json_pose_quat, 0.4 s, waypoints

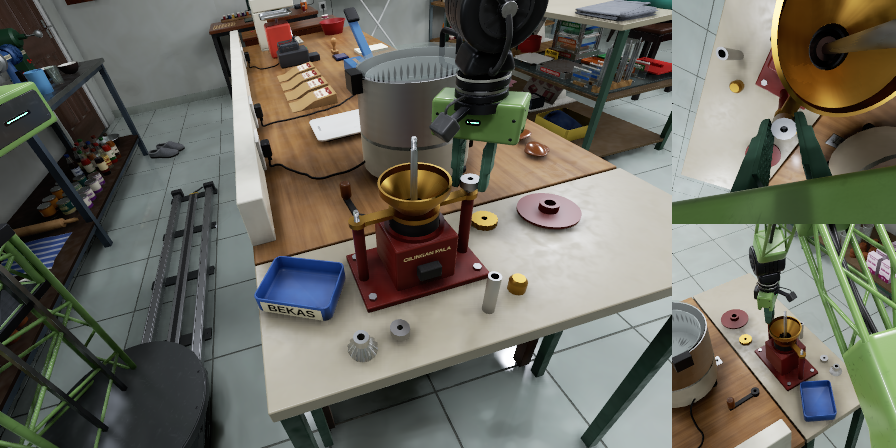R 949 -25 144, 0 0 -100, -85 53 0, 27. Base. Camera 788 -480 461, -8 78 -62, 99 0 -13
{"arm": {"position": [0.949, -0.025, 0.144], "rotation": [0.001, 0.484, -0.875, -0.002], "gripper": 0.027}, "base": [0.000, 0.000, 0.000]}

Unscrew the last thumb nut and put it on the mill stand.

{"arm": {"rotation": [0.001, 0.745, -0.667, -0.001], "gripper": 0.020}}
